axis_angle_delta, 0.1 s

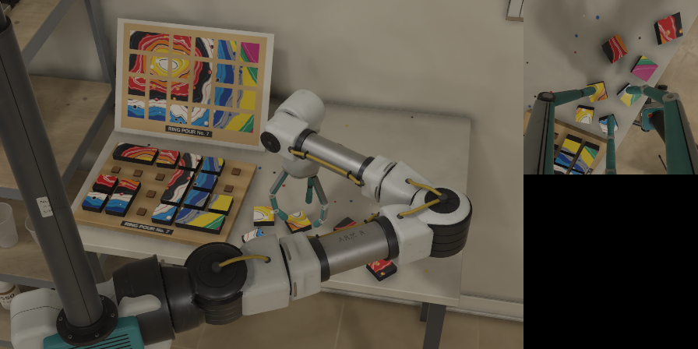R 402 -457 84, 1 0 -100, -82 57 -1, 68, tips 0 -40 199, 35 20 199, -35 20 200. Base. Camera -718 -135 1356, 70 -15 -70, -26 -96 -6

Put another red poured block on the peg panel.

position: -6.3 -3.5 -0.4; rotation: -0.04 0.81 -0.58 0.8; gripper: 6.8; thumb: 0.0 0.0 0.0; index: 0.0 0.0 0.0; middle: 0.0 0.0 0.0
base: 0.0 0.0 0.0
